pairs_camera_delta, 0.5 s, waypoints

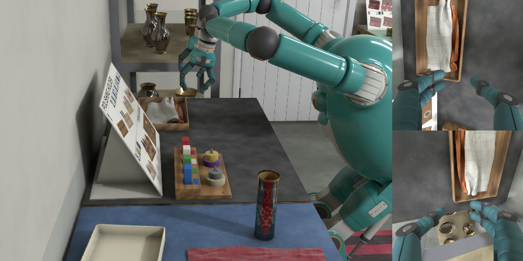R -20 -229 1888, -27 83 48, -96 -21 -18, 46, tips 0 -32 145, 12 31 146, -12 31 146. L -8 -152 1708, -26 84 47, 96 21 17, 46, tips 0 32 146, 12 -31 146, -12 -31 147. Base. Camera 661, 1 -92 -38

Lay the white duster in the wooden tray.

R: position x=+7 y=-6 z=-2 rotation rx=-0.5 ry=+0.8 rz=-2.0 grip=+3 thumb thumb_x=+0 thumb_y=-2 thumb_z=+0 index index_x=+0 index_y=+2 index_z=+0 middle middle_x=+0 middle_y=+2 middle_z=+0 | L: position x=+6 y=-6 z=-2 rotation rx=-0.4 ry=+0.8 rz=-1.8 grip=+4 thumb thumb_x=+0 thumb_y=+2 thumb_z=+0 index index_x=+0 index_y=-2 index_z=+0 middle middle_x=+0 middle_y=-2 middle_z=+0
